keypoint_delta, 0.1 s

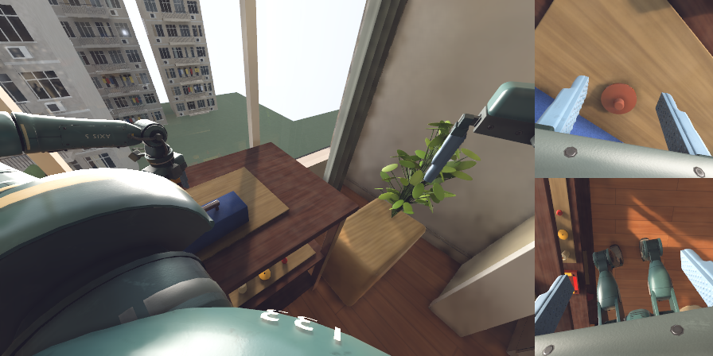R 291 161 170, 0 100 0, 73 0 -68, 110. L -300 406 429, 0 100 1, 40 -1 91, 70. Base. Head 43 39. Camera 493, 0 63 78, 100 0 0

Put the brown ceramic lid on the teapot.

R500500500 L534516488504500499495500503 B500500500
